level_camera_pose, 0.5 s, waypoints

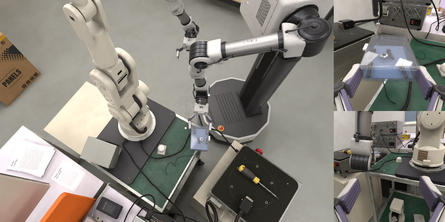R 65 1011 804, -16 0 -99, -99 0 16, 96. L 116 1077 404, -11 18 -98, -99 0 11, 87. Camera 1174, -4 90 43, 100 5 0
R516753451484500401401500516096 L529769351489518402401500511087

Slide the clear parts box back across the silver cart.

L513781367453517413412500548069
